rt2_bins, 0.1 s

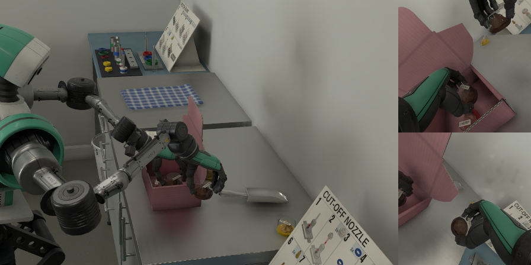R 487 -382 1017, 0 -1 -100, 100 -6 0, 47, tips 15 14 124, 21 77 126, 4 76 126, -12 71 122, -27 73 109. L 493 -187 939, 24 -11 -97, -87 43 -26, 49, tips 15 -14 124, 21 -78 125, 4 -78 125, -12 -72 122, -28 -74 109. Base. Camera -243 -1604 1851, 45 78 -43, 87 -49 4

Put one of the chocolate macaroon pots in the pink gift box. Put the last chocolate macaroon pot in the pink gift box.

0 128 128 128 128 128 128 169 128 128 128 128 128 128 128 128 128 128 128 128 128 128 128 128 125 121 128 128 128 166 128 128 128 128 128 128 128 128 128 128 128 128 128 128 128 128 128 128
